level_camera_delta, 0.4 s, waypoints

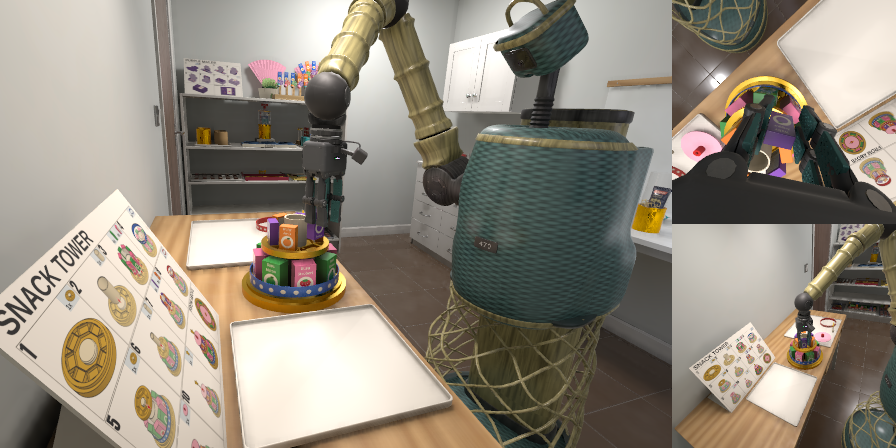R -16 195 724, 1 100 -1, -58 0 -81, 35. Camera 400, 1 29 96, 100 -5 0

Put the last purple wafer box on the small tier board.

R490506525501511500498
